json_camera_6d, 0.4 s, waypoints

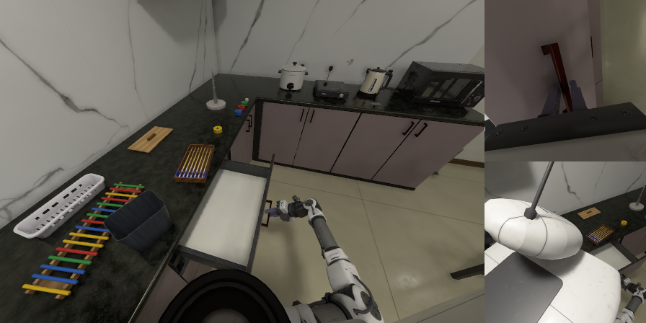R 138 269 842, -76 29 58, 58 69 42, 20. Base. Head -14 43. Camera 1479, 0 -73 -68
{"arm": {"position": [0.138, 0.269, 0.842], "rotation": [0.277, -0.658, 0.700, 0.584, 0.694, 0.421], "gripper": 0.020}, "base": [0.000, 0.000, 0.000], "head": [-0.239, 0.749]}

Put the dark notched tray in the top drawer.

{"arm": {"position": [0.147, 0.264, 0.833], "rotation": [0.273, -0.662, 0.698, 0.589, 0.689, 0.422], "gripper": 0.030}, "base": [0.000, 0.000, 0.000], "head": [-0.239, 0.749]}
